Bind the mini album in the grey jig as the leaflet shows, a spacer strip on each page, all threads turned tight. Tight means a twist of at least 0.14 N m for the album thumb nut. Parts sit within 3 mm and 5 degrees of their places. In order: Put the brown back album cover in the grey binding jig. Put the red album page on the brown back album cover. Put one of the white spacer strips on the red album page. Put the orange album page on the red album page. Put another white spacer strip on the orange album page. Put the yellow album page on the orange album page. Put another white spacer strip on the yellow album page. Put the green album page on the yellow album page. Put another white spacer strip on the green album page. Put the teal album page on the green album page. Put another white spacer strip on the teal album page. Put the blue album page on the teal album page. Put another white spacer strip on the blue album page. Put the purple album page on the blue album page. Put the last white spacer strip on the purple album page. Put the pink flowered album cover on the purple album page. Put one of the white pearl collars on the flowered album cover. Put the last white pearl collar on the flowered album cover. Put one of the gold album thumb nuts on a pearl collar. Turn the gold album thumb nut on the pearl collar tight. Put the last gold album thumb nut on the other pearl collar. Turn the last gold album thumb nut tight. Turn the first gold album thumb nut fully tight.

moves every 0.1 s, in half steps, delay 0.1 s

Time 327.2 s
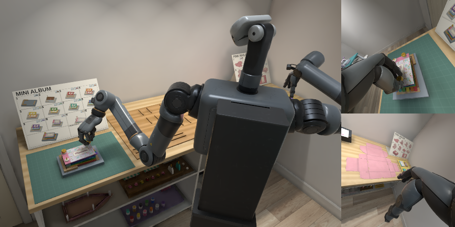C532 R661631525500600499521501598096t517487622i529606623m506607625r482607621e694612424 L411689473500600500561500579012t517468623i525439625m506440624r486457556e491674439

L442500415499468502500e491494541
L451500424500470500500t500491498e486490545
L461500438500470500500e480488547
L471502456499468502500e480486547
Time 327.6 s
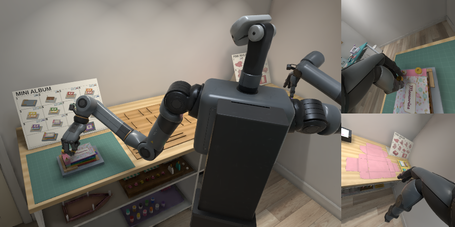C532 R662631525500600499521501598096t517487622i529606623m506607625r482607621e694612424 L399689455501600501540499592012t517468623i525440625m506440624r486457556e488672447

L481500474499470502500e482484541
L490500489499482502500e490488524
hold
hold
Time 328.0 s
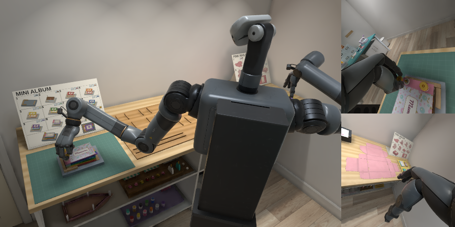C532 R661631526500600499521501598096t517487622i529606623m506607625r482607621e694612424 L396689450500600500524500597012t517468623i525440625m506440624r486457556e484669455

L502498501
hold
L494504506
L489510510e496494518
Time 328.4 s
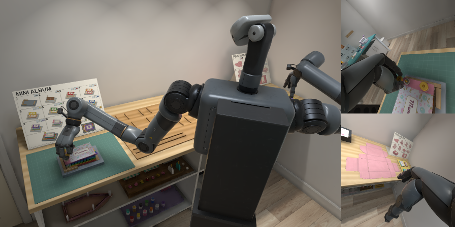C532 R662631525500600499521501598096t517487622i529606623m506607625r482607621e694612424 L396689450500600500524500597012t517468623i525440625m506440624r486457556e485669455

L492510509e500494523
L497508505e501496517
L499506502500500500500e503498514
L499504497e503498514
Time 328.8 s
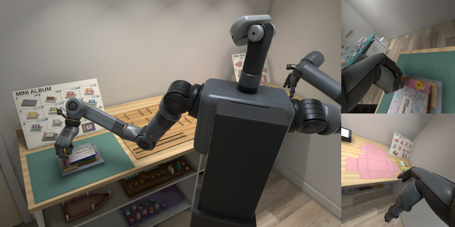C532 R661631526500600499521501598096t517487622i529606623m506607625r482607621e694612424 L394691452500600500524500597012t517468623i525440625m506440624r486457556e484668458

L499504497e503498514
L500504500e503496514
L500504500
L502504501
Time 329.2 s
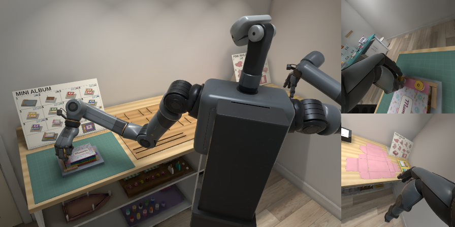C532 R662631526500600499521501598096t517487622i529606623m506607625r482607621e694612424 L394692451500600500524500597012t517468623i525440625m506440624r486457556e485668462

L502504501
L500504500
hold
hold
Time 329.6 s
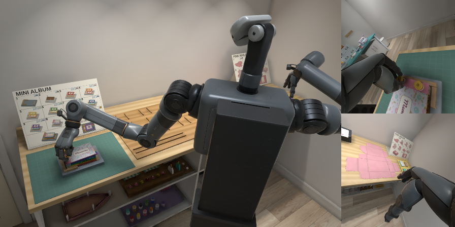C532 R662631525500600499521501598096t517487622i529606623m506607625r482607621e694612424 L394693452500600500524500597012t517468623i525439625m506440624r486457556e486668462

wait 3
L501498498
hold
L503498499
hold
hold
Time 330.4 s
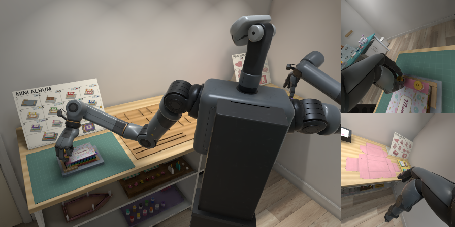C532 R661631525500600499521501598096t517487622i529606623m506607625r482607621e694612424 L394693452500600500524500597012t517468623i525439625m506440624r486457556e486668461

hold
L503500499
L503502499
L503502499500506500500
L503504499500546500500
L503504499500588500500
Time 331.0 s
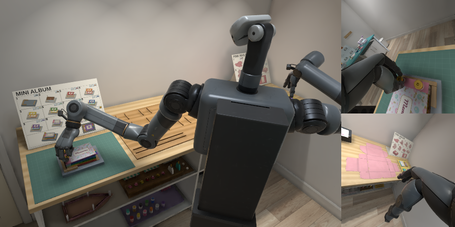C532 R661631526500600499521501598096t517487622i529606623m506607625r482607621e694612424 L394693452500600500530500595012t517468623i525439625m506440624r486457556e486668461

L504502498500608500500
L502504497500612500500
L501504498499612502500e541520408
L501504498499614502500
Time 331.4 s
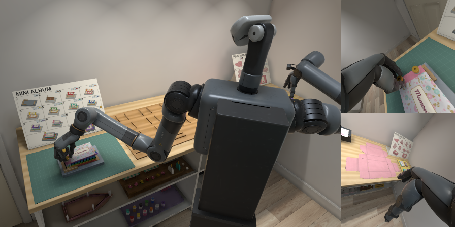C532 R662631525500600499521501598096t517487622i529606623m506607625r482607621e694612424 L395694452500600500589500546012t517468623i525439625m506441624r486457556e498675448

L501504498500612500500
L501504498500612500500
L502504497500612500500
L502504497500614500500
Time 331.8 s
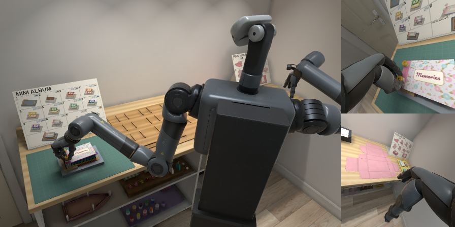C532 R662631525500600499521501598096t517487622i529606623m506607625r482607621e694612424 L395694451500600499594500465012t517468623i525439625m506440624r486457556e499675427

L500504496501612498500e441458421
L500502496501612498500
L500502496501612498500
L500502496501614498500e411442477
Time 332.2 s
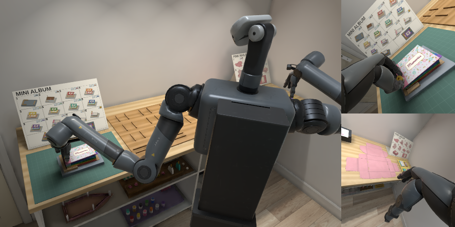C532 R662631525500600499521501598096t517487622i529606623m506607625r482607621e694612424 L395695450500600499537499407012t517467623i525439625m506440624r486457556e487666409

L500502496501612498500
L501502498501612498500e407426501
L501500498501614498500e404400495
L501500498501612498500e406386503
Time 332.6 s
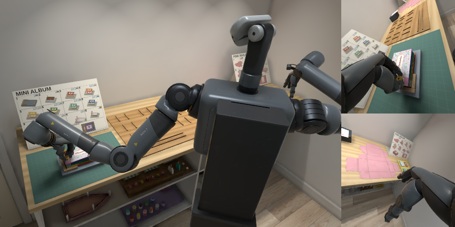C532 R662631526500600499521501598096t517487622i529606623m506607625r482607621e694612424 L395695450500600500455500411012t517468623i525439625m506440624r486457556e468652406

L499502497500610500500e419394527
L500502496500602500500e437418544
L500500496500562500500
L500500496500522500500
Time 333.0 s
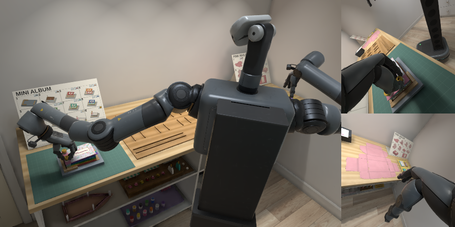C532 R662631526500600499521501598096t517487622i529606623m506607625r482607621e694612424 L395695448500600500406500467012t516468623i525440625m506440624r486457556e450630411

hold
hold
hold
hold
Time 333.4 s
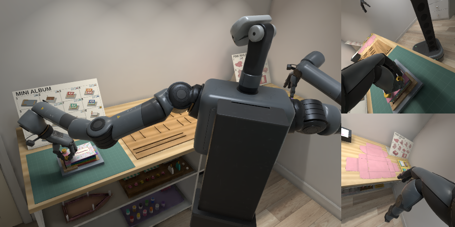C532 R662631525500600499521501598096t517487622i529606623m506607625r482607621e694612424 L395695448500600500404500471012t516468623i525440625m506440624r486457556e449629412

L500502500t500493498i500503499m500503499
Lt500498500i500501500m500501500
Lt500501500i500499500m500499500
Lt500501500i500498500m500499500
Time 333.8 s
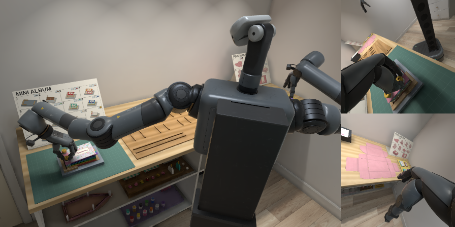C532 R662631526500600499521501598096t517487622i529606623m506607625r482607621e694612424 L395695448500600500404500471014t516469624i525439625m506439624r486457556e449629412

Lt501502500i500498500m500498500
Lt501502500i500497500m500497500
Lt501504500i500495500m500495500r500501502
Lm500495500r500502506
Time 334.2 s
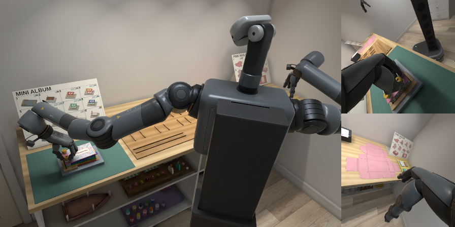C532 R661631526500600499521501598096t517487622i529606623m506607625r482607621e694612424 L395695448500600500404500471019t517471624i525436625m506436624r486457556e449629412

Lt500502500r500503506
Lm500499500r500502506
L501500503500490500500r500501505
L500500504500450500500r500500504
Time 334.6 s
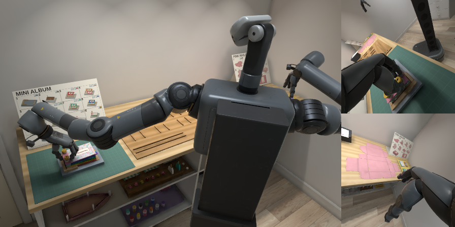C532 R661631526500600499521501598096t517487622i529606623m506607625r482607621e694612424 L395695448500600500405500470025t517474624i525433625m506432624r487460563e449629412

L500500504500410500500e535516437
L501498503500392500500
L502496501500388500500
L502496501502388501500e584554430
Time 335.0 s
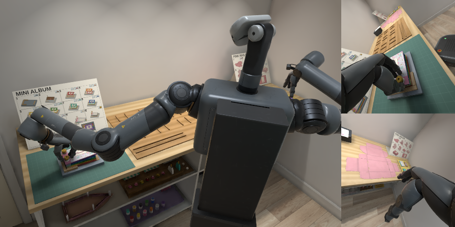C532 R661631525500600499521501598096t517487622i529606623m506607625r482607621e694612424 L395695449500600499443499418025t517474624i525433625m506433624r487460566e456633401

L501498503502388501500
L500500504502388501500e595556458
L498500503502388501500e595568484
L499500502502392501500
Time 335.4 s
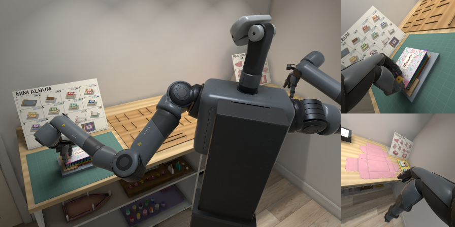C532 R662631525500600499521501598096t517487622i529606623m506607625r482607621e694612424 L395695450501600499523499403025t517474624i525433625m506433624r487460566e474643388

L501498503501396503500
L501498503501394503500
L500500504502390501500
L498500503500390500500
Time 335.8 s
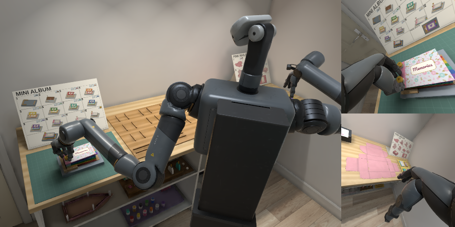C532 R662631525500600499521501598096t517487622i529606623m506607625r482607621e694612424 L395694451501600501590500457025t517474624i525433625m506433624r487460566e492660394

L499500502499388502500
L497498501499388502500
L499498502498388499500e484542620
L500500500498388499500
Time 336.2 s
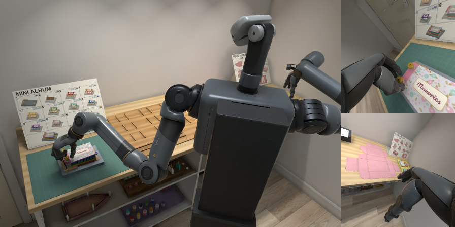C532 R662631525500600499521501598096t517487622i529606623m506607625r482607621e694612424 L395694451500600501596500528025t517474624i525433625m506433624r487460566e493668409

L500500500498388499500t500497500i500503500m500502500
L500498500498390499500t500494500i499505500m500505500
L500498500498392499500i499505500
L500500500497430498500t500495500i499506500m500505500
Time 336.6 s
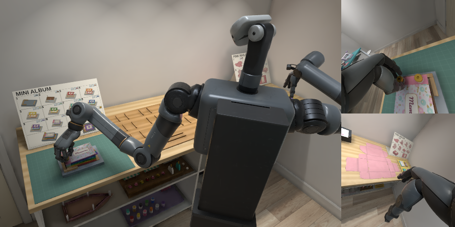C532 R662631525500600499521501598096t517487622i529606623m506607625r482607621e694612424 L394693451499600501544499590018t517470624i525436625m506436624r487460566e486672434

L500498500497474498500t500500499i500501500m500505500
Lm500502500
L503500499500504500500t501495499i500503499
L502500501500542500500t501490498i500505499m500501499r500500498
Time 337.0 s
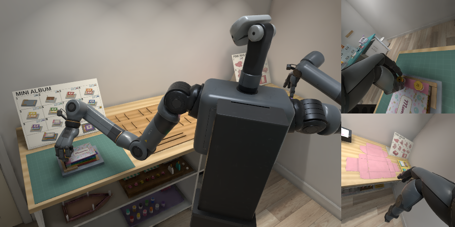C532 R661631525500600499521501598096t517487622i529606623m506607625r482607621e694612424 L394693451500600500524500597016t516471623i525438625m506439625r487460566e480669443

L499500502500586500500r500500497
L500500500500606500500i500506498m500502498
L501500498500610500500t500492498i499507498m500503498r500500497
L500502500499612502500t500491498r500500497
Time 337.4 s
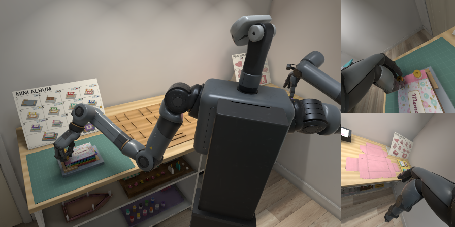C532 R662631526500600499521501598096t517487622i529606623m506607625r482607621e694612424 L395694452501600500576500565012t517467623i525438625m506439624r487460564e488672430

L500502500499612502500m500503499e533482394
L502500501500612500500t501490497r500500497
L500502500501612498500
L500502500503614499500r500499497
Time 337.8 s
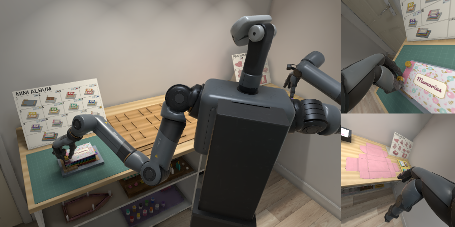C532 R662631525500600499521501598096t517487622i529606623m506607625r482607621e694612424 L395694451500600499597499476012t517467623i525439625m506439624r487460560e495666403

L500502500503612499500
L500502500501610498500
L500502500501608498500r500499499e436444470
L500502500503608499500
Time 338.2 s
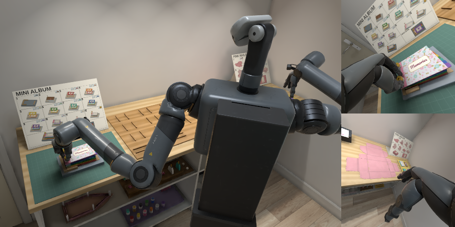C532 R662631525500600499521501598096t517487622i529606623m506607625r482607621e694612424 L395695450500600499558499418012t517467623i525439625m506439624r487459558e488655390

L499502502503610499500e418454517
L499502502501612498500
L499502502500612500500
L501502503500610500500
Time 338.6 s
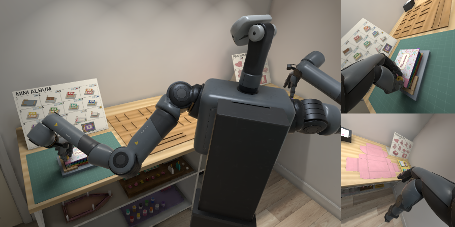C532 R662631525500600499521501598096t517487622i529606623m506607625r482607621e694612424 L395695449500600500479500402012t517468623i525439625m506439624r487458557e470645393

L501502503500612500500e419448570
L500502500498610499500
L500502500498608499500e441448572
L500500500498572499500
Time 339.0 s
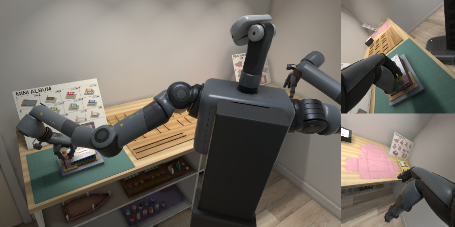C532 R661631525500600499521501598096t517487622i529606623m506607625r482607621e694612424 L395695449500600501414500450012t517468623i525440625m506440624r487458557e453634407

L501500498498528499500
Lt499490497r500499499
hold
L500502500499500502500
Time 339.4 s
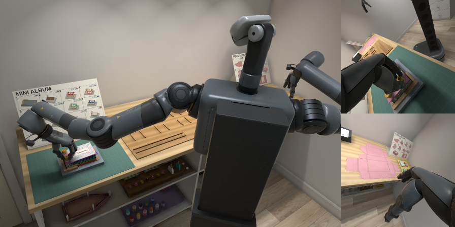C532 R661631525500600499521501598096t517487622i529606623m506607625r482607621e694612424 L394694449501600501404501470012t517468623i525440625m506440624r486458557e449629413

Lt500492498i500504498m500501499
Lt500498500i500501500m500501500
Lt500501500i500499500m500499500
Lt500501500i500499500
Lt500502500i500498500m500498500
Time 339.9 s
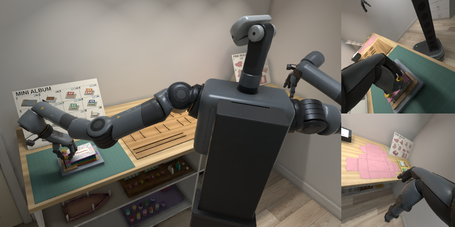C532 R662631525500600499521501598096t517487622i529606623m506607625r482607621e694612424 L394695449500600500404500470014t516470624i525439625m506439624r486457556e449629413

L500500500t500502500i500497500m500497500
Lt500504500i500496500m500495500
Li500496500m500497500r500501501
Lt501502500i500496500m500498501r500501505
Li500498500m500499501r500503507
